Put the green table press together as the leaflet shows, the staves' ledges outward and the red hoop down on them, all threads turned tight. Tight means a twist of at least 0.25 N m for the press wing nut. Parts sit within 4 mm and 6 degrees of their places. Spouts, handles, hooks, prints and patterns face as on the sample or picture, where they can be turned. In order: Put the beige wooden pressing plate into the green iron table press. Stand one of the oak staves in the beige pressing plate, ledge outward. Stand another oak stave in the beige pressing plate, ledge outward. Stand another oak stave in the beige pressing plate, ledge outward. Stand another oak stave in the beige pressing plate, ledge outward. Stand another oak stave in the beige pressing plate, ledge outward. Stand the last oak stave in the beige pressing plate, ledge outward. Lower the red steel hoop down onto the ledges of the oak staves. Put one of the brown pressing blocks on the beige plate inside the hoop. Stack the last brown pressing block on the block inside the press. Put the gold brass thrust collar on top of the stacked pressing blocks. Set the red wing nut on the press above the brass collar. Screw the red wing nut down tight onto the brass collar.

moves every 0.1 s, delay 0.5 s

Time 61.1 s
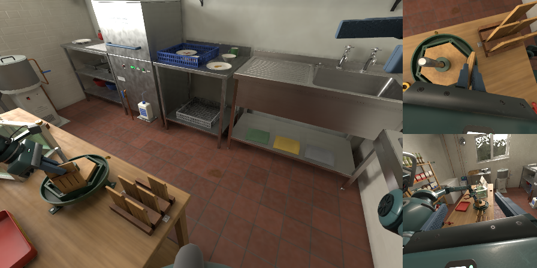C539 R541508301402507521521496598110e599579287 L382616343543587525552499415009e370555257 E497539

hold
hold
L500503500500500500515
hold
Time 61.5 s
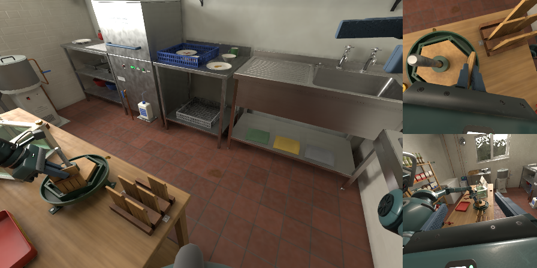C539 R541508301402507521521496598110e599579287 L382620343543587525552499415009e371557257 E497539

hold
hold
hold
hold
L500493500
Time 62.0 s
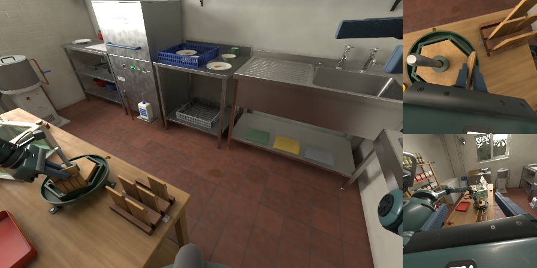C539 R541508301402507521521496598110e599579287 L382621343543587525552499415018e371557258 E497539

L500484500500500500504
L500470500500501500500
L504463499500503500503
L518465499500509500500
L534475500500514500503
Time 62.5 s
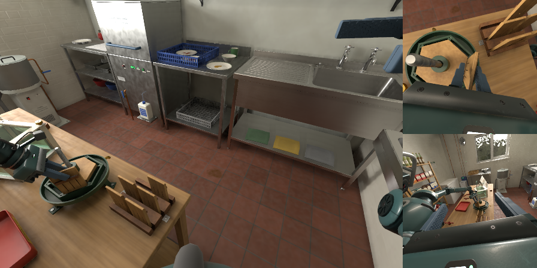C539 R541508301402507521521496598110e599579287 L382621343543587525552499415024e371557257 E497539

L545486500500518500500
L550493500500519500500e507501515
L553497500500518500500e508501517
L553500500500518500503
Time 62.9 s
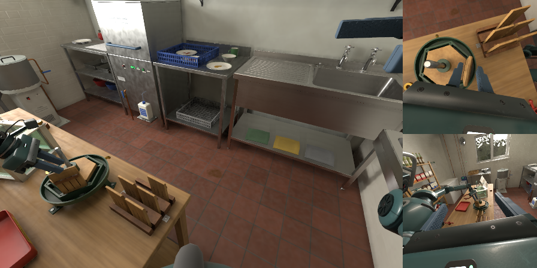C539 R541508301402507521521496598110e599579287 L384608343544587524549499413031e370554256 E497539

L553502499500518500500
L553505499500519500500
L551509499500518500500
L550513500500518500500
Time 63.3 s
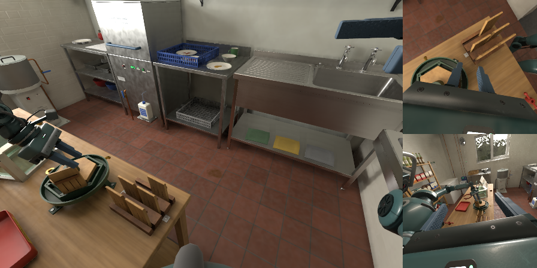C539 R541509301402507521521496598110e599580287 L403603343548587512526499403034e371553261 E497539

L548516500500518500500
L546520500500518500503
L544523499500518500500
L541524499501517500500
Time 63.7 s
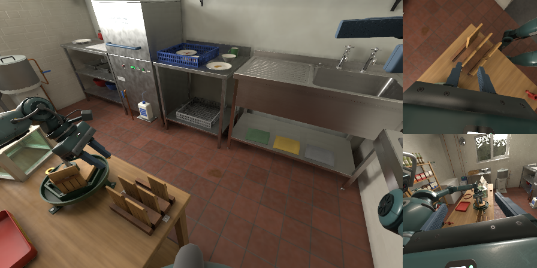C539 R541508301402507521521496598110e599579287 L425604343550587499499499400037e376555270 E497539

L534522499501515499500
L526518499500511500500
L516512500500507500500
L510507500500504500500
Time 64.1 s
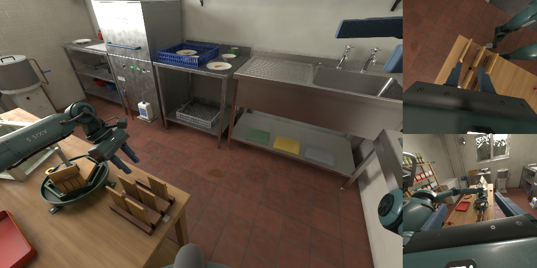C539 R541508301402507521521496598110e599579287 L445611343548587486473499404040e386560281 E497539

L505504500
L502502500
hold
hold
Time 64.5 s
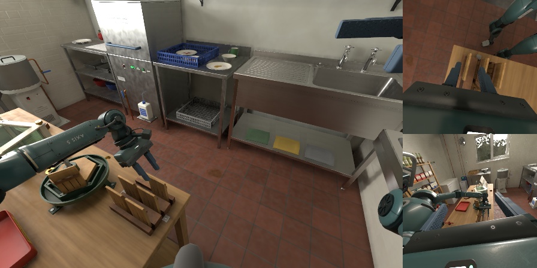C539 R541508301402507521521496598110e599579287 L458620342544587477454500411040e397565289 E497539

hold
L499507500500501500500
L499514500501501500491
L500520500
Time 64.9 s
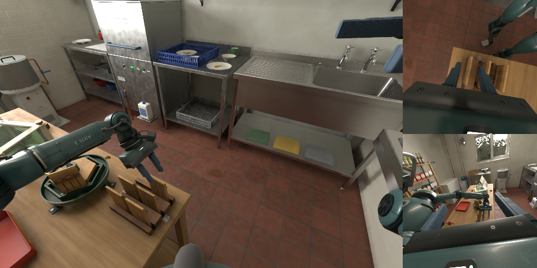C539 R541508301402507521521496598110e599579287 L460621342544587476452500412040e400566290 E497539

L500521500500500500488
L500520500
L499517500
L500510500
hold
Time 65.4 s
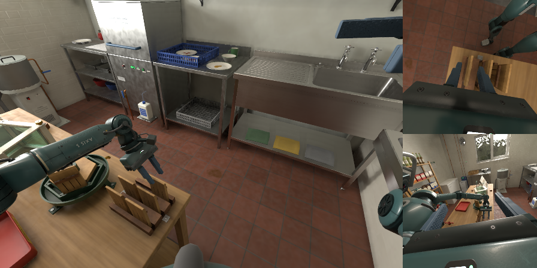C539 R541508301402507521521496598110e599579287 L460625342544587476452500413032e400567290 E497539

hold
L500500500500500500475
hold
hold
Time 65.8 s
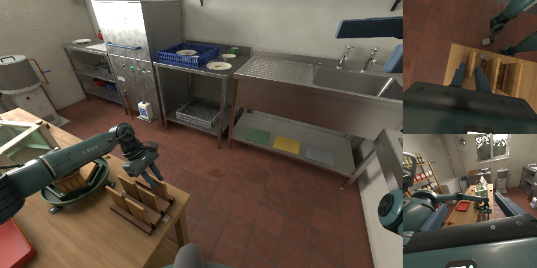C539 R541508301402507521521496598110e599579287 L460633342544587476452500413025e402570290 E497539

hold
hold
hold
hold
hold
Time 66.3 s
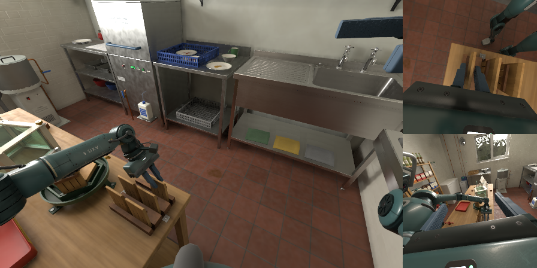C539 R541508301402507521521496598110e599579287 L460633342544587476451500413016e403570290 E497539

L500492500
L499482500500499500500
L498468503500497500500
L495459505500494500500
L491456510500489500500
L486459514500484500500
L484461516500481499500e485481496
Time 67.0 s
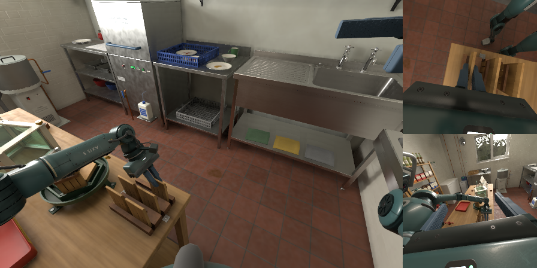C539 R541508301402507521521496598110e599579287 L460632342544587476452500413009e402570290 E497539

L483461517500480499500
L482463516500480500500
L482464515500481500500
L482464514500481500500
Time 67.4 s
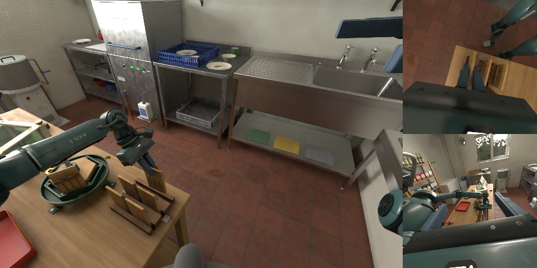C539 R541508301402507521521496598110e599579287 L458617344545587480460500408009e397564290 E497539

L481464514500481500500
L480465513500480500500
L480466512500480500500
L479467511500481500500
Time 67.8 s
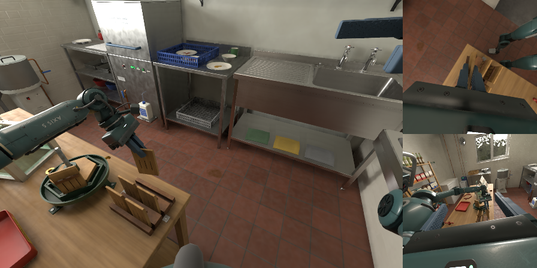C539 R541508301402507521521496598110e599579287 L451601351549587494487500401009e391556287 E497539

L479468511500481500500
L477469510500480500500
L477470508500480500500
L475472506500481500500
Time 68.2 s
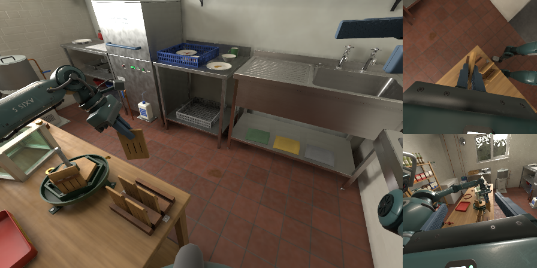C539 R541508301402507521521496598110e599579287 L443586357549587508515500401009e387550285 E497539

L475473505500481500500
L474475504500481500500
L473476503500481500500
L471478501500481500500
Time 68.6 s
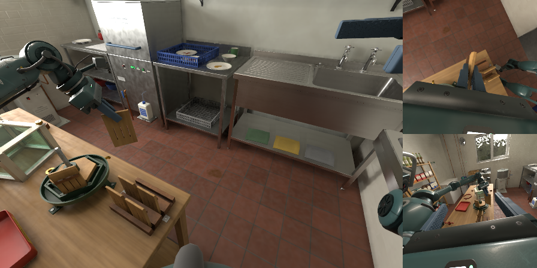C539 R541508301402507521521496598110e599579287 L434573362545587521543500410009e384544282 E497539

L469480498500480500500
L468484495500480500500
L467486492501481500500
L464490489500481500500
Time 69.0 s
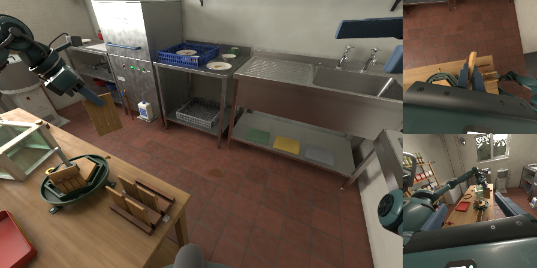C539 R541508301402507521521496598110e599579287 L423561364537587533566500425009e381539279 E497539

L462493486500480500500
L462498483500480500500
L462503482500481500500
L464508483500481500500
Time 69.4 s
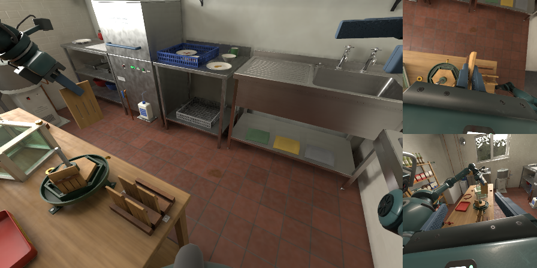C539 R541508301402507521521496598110e599579287 L410553364526587542585500447009e378536275 E497539

L467512484500481500500
L471516485499481500500
L473519487499481500500
L476521489500480500500
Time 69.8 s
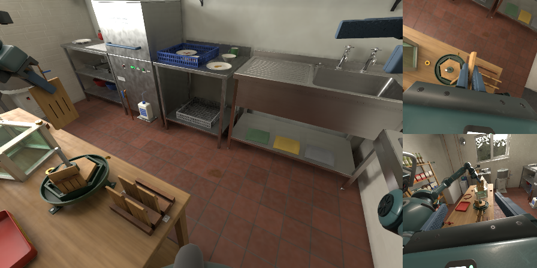C539 R541508301402507521521496598110e599579287 L395550358513587548596500473009e373535266 E497539

L478524489500480500500
L480526490500481500500
L481529491500481500500
L483531492500480500500e497503492
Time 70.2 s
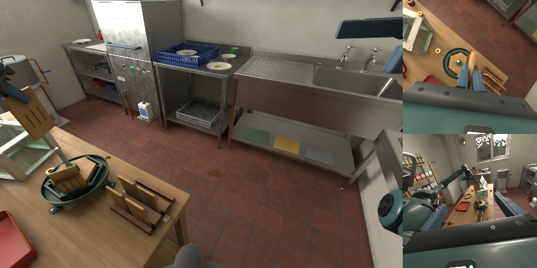C539 R541508301402507521521496598110e599579287 L381555351499587550600500501009e368537256 E497539

L485532493500480500500e498502495
L487534494500481500500e500504498
L488537494500481500500e500505501
L490538495500481500500
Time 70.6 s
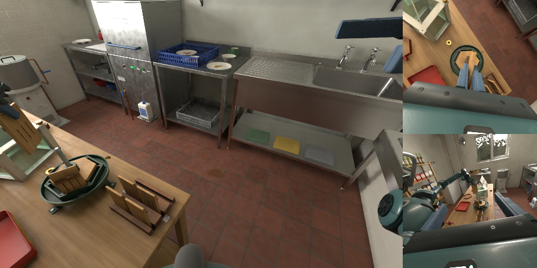C539 R541508301402507521521496598110e599579287 L371564346485587548596500529009e366539250 E497539

L492539496500480500500
L494537496500481500500
L494535497500483500500
L496530498500486500500
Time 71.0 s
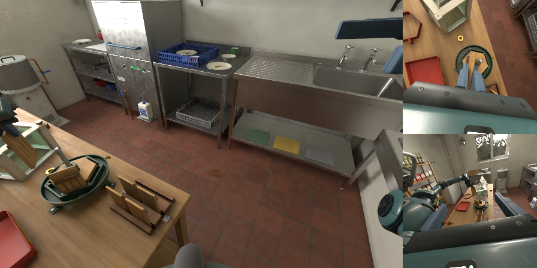C539 R541509301402507521521496598110e599579287 L365578343472587542583500555009e366541248 E497539

L497525498500489500500
L499518498500492500500
L499512499500495500500
L500506500500497500500
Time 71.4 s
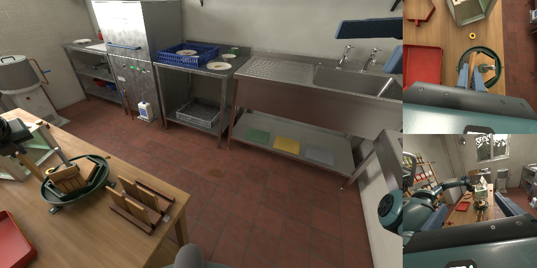C539 R541508301402507521521496598110e599579287 L361594341462587532565500576009e367544250 E497539

L500503500
hold
hold
hold
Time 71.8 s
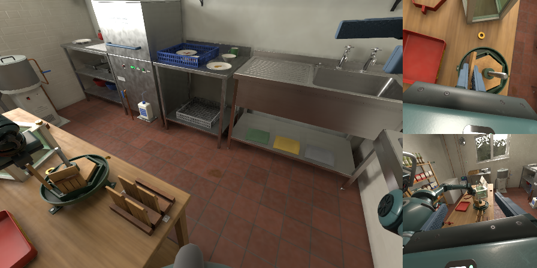C539 R541508301402507521521496598110e599579287 L359605340457587525551500586009e368547254 E497539

L502504503499500499500
L503508506
L504513507
L503515505
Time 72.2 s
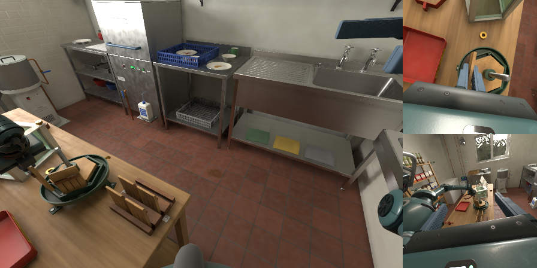C539 R541508301402507521521496598110e599579287 L359607340456587524548500587009e368548255 E497539

L501516502
L500515501500500500500
L500514500
L500514500
L500512500
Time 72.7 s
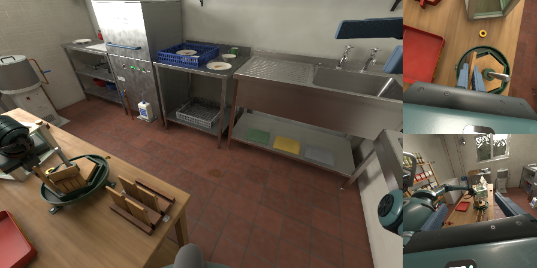C539 R541509301402507521521496598110e599579287 L360610342457587523548501587009e369549257 E497539

L501510500499500500500
L501506500
hold
hold
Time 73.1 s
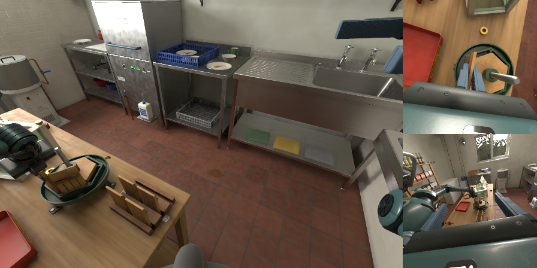C539 R541508301402507521521496598110e599579287 L361617343457587523548501588009e370551259 E497539

hold
L500503500500500500515
hold
hold
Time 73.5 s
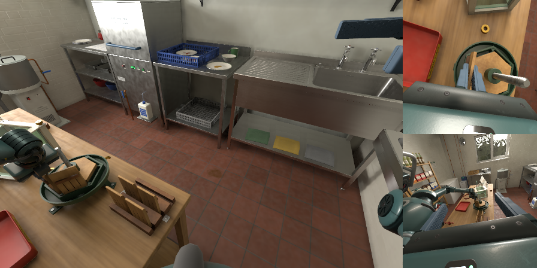C539 R541508301402507521521496598110e599579287 L361621343456587523548502588009e371553260 E497539

L499501500
hold
hold
L499494500
L499485500500500500504
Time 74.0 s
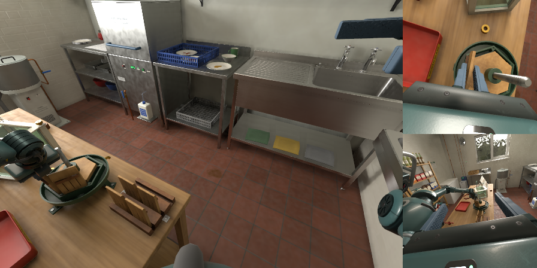C539 R541509301402507521521496598110e599579287 L361621343456587523548502588021e371553260 E497539

L500471498
L502463491
L508465477
L516474465500500500505
L528484465
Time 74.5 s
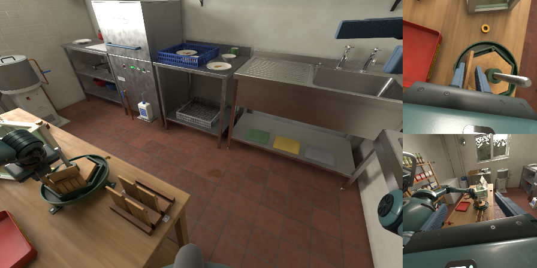C539 R541508301402507521521496598110e599579287 L361620343456587522548502588024e371552260 E497539

L540491473
L549499483e501499505
L552505491500500500504e504502516
L553509498
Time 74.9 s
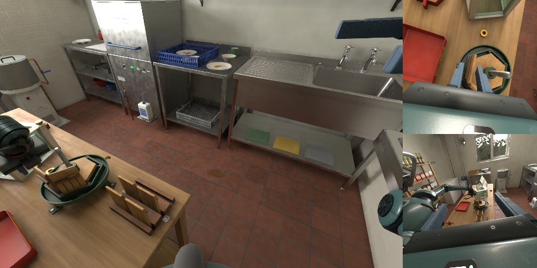C539 R541508301402507521521496598110e599579287 L362607338456587523548501588028e368548254 E497539

L553512503
L552514508
L551516512500500499500
L548518516
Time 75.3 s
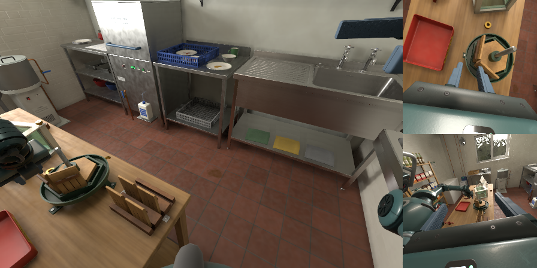C539 R541508301402507521521496598110e599579287 L377602327456587523548501588033e366546249 E497539

L546519519500500500503e529516540
L543520523e531514538
L540520524e532513534
L532518521501500499500
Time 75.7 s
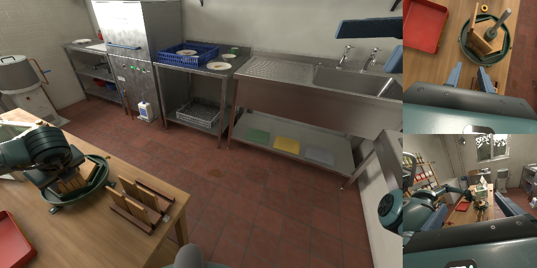C539 R541508301402507521521496598110e599579287 L399607328456587523548501587037e371550262 E497539

L524514517
L515509511
L509505507
L504503504
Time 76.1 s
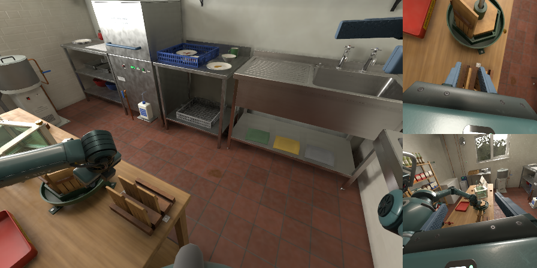C539 R541509301403507521521496598110e599579287 L419615335456587523548501588040e383557279 E497539

hold
hold
hold
L501507501
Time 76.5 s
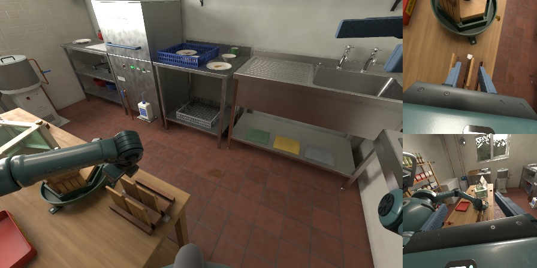C539 R541508301402507521521496598110e599579287 L429621343456587524548500588040e393561287 E497539

L501515501500500500491
L500520501
L500521501500500500488
L500520500
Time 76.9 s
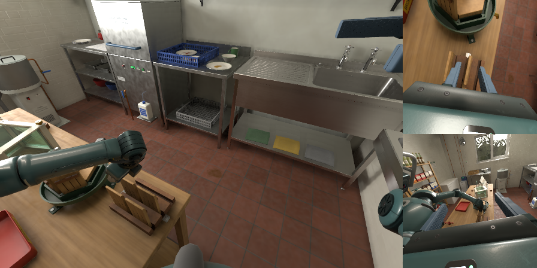C539 R541508301402507521521496598110e599579287 L430622344457587524548500588040e394562288 E497539

L500517500
L500510500
hold
hold
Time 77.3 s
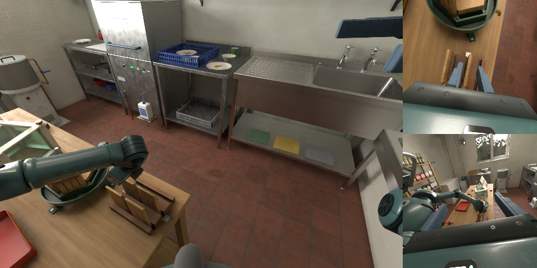C539 R541508301402507521521496598110e599579287 L431627344457587524548500588031e395564288 E497539

L500500500500500500475
hold
hold
hold
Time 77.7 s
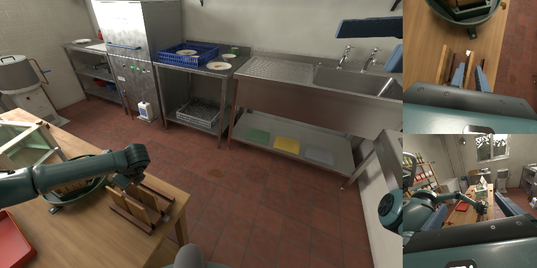C539 R541508301402507521521496598110e599579287 L431633344456587524548500588025e397567287 E497539

hold
hold
L500492500
L500483500
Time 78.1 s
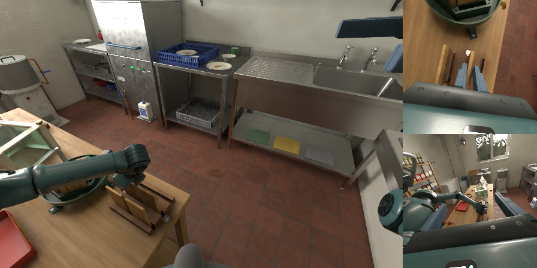C539 R541508301402507521521496598110e599579287 L431633344456587524548500588010e397567287 E497539

L497469502
L492460505
L482457512
L473460519
L465463524
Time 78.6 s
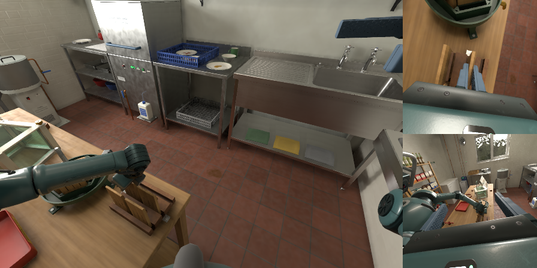C539 R541508301402507521521496598110e599579287 L431633344456587524548500588009e396566287 E497539

L462468526
L460474528e493482498
L458480530
L456488531
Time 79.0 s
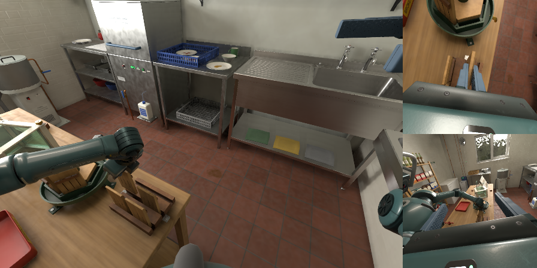C539 R541508301402507521521496598110e599579287 L427618346457587524548500588009e393560287 E497539

L455495531
L455501531
L457505530
L464511525
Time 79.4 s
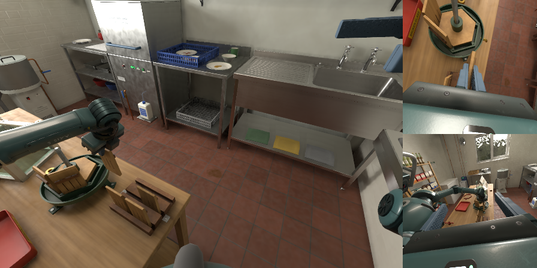C539 R541508301402507521521496598110e599579287 L412604357457587524548500588009e389552286 E497539

L474514519
L486513511
L495508505
L499504501
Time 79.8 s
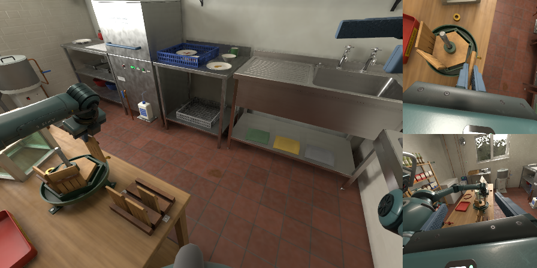C539 R541508301402507521521496598110e599579287 L393601370457587523548500588009e390550288 E497539

hold
L500501500
hold
hold
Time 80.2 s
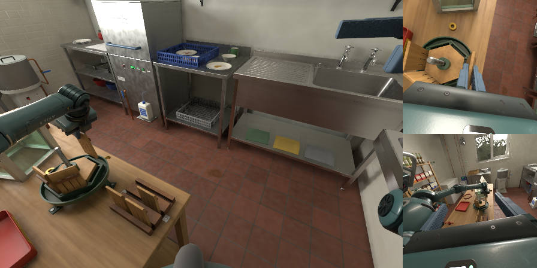C539 R541508301402507521521496598110e599579287 L381606378457587524548500588009e395551291 E497539

hold
L498504497
L497509495
L496514494
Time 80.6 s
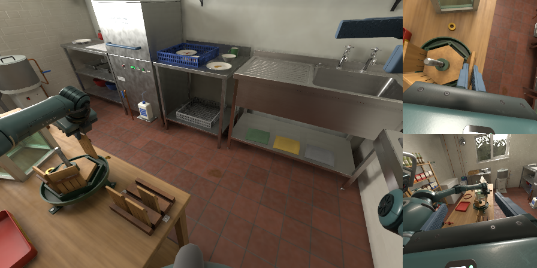C539 R541508301402507521521496598110e599579287 L381607379456587524548500588009e395552292 E497539

L497516496
L499516498
L500515500
L500514500
L500513500
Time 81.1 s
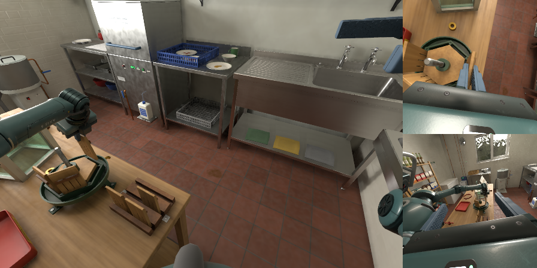C539 R541508301402507521521496598110e599579287 L380609378456587524548500588009e395552291 E497539

L500512500
L500511499
L500506499
L500502500500500499500
